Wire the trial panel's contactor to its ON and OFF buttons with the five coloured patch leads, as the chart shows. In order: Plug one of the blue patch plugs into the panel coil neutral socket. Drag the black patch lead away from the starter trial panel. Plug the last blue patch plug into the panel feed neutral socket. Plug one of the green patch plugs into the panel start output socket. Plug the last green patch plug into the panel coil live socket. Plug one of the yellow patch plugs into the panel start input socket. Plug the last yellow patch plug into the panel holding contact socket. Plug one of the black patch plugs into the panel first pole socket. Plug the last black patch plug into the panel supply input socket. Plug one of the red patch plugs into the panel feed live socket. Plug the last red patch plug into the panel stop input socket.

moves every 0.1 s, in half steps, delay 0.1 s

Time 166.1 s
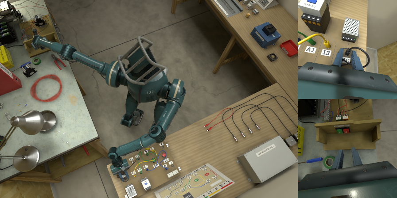C566 R301834510466582546580500560026e382770448 L469868269530571436410499457025e519805328

L498484510504500500500
L496464520508500504500
L496444532512502506500
L500426544518502508500
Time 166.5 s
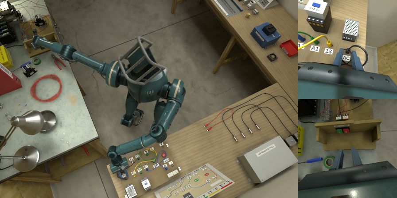C566 R300834510466582546580500560026e382770448 L468861273527575440409499458026e522800328

L509414554526502512500
L525416560534502516500
L545430563544502516500
L563448563552500517500
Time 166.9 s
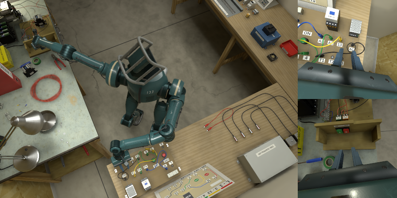C566 R300834510466582546580500560026e382771448 L474843286517590460409499459026e537788325

L577466559556500517500
L585480555558498519500
L589492553558498521500
L589496551558498523500
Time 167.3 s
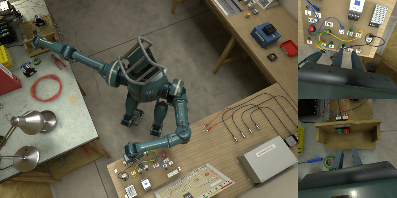C566 R300834510466582546580500560026e382771448 L489837297505600495409503460026e554789323

L587498549556498527500
L583500547554496531500
L581500547552494533500
L583500547550492535500e606546539
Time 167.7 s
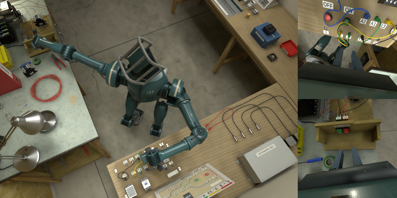C566 R300834510466582546580500560026e382771448 L508837308484592535409499459026e578798324

L583500547548490537500e599544547
L584500545548486539500e599546559
L584500545546484539500
L586500545542480538500
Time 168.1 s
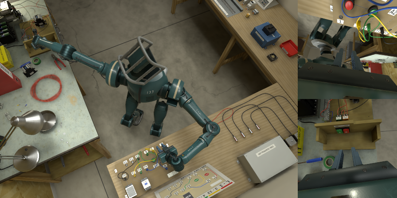C566 R300834510466582546580500560026e382770448 L527836318456566561414490449026e601808335

L584500545540476538500
L586500545538472536500
L588504545534468534500
L589506547532464532500
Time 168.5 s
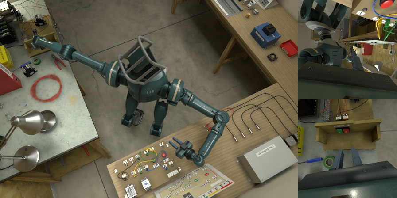C566 R300834510466582546580500560026e382770448 L546836328429531563431485430026e620813355

L590508545530458526500e549484617
L592512545526454520500e537482622
L590516545522452514500
L590518545520448508500
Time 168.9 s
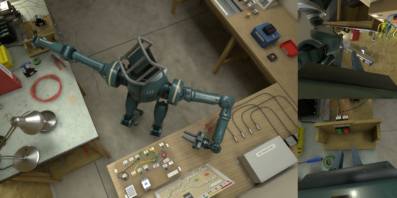C566 R301834510466582546580500560026e382771448 L568839339406502534466492406026e632808388

L588524545518446500500
L586528543516446490500
L584532541514448482500
L584536541514450476500
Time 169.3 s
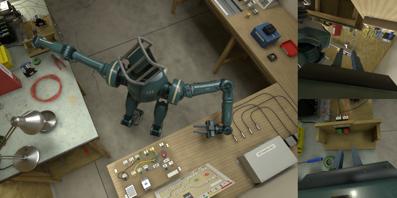C566 R301834510466582546580500560026e382771448 L585844348400504498502503400026e631801407

L582542541514452470500
L580548539512456464500
L576556537512462460500
L570560535512466460500e476460526
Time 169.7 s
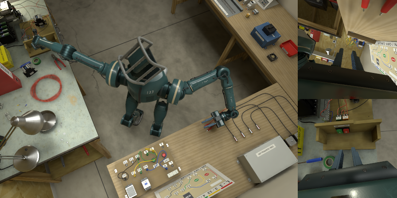C566 R300834510466582546580500560026e382771448 L603854356411528464539508408026e624792425

L560560531512472464500e484452498
L546556525510480470500e492460484
L532546516508486476500
L520536510506492484500
